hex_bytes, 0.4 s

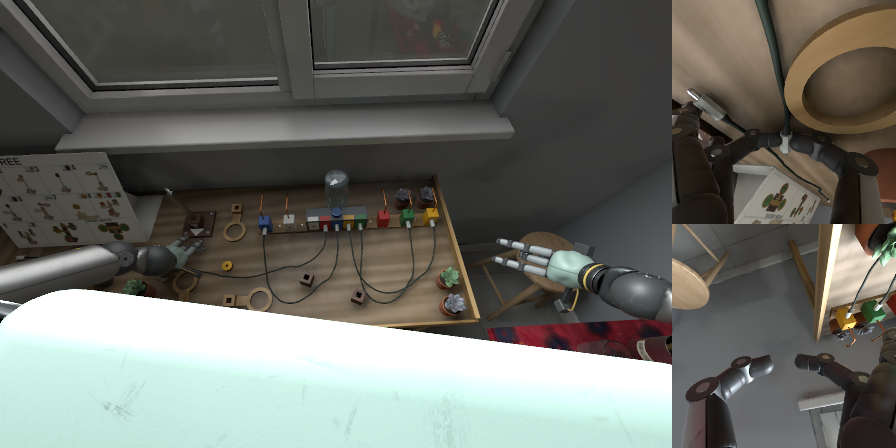R 503 620 254, -4 77 63, -99 -13 9, 21, tips 0 -20 129, 23 102 129, 0 19 130, -23 103 129. L -511 794 298, -33 89 31, -45 14 -88, 5, tips 0 15 126, 23 -91 137, 0 -9 129, -23 -79 144. Base. Camera 1556, 0 87 49, 100 0 0

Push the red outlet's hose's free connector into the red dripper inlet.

800800800800800800D4B8008008008008008008008008008008008007F77F57DF7D08997EEFFF80086D8478007D27E880076587D800800800800800800
